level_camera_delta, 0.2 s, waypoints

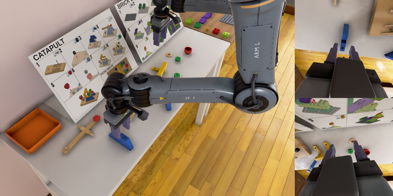R 65 674 1009, 0 100 0, 50 0 87, 60. L -86 701 494, 0 100 0, 60 0 80, 40. Base. Camera 782, 0 73 68, 100 -1 0

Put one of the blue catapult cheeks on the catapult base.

R500500500 L500501499500500500500
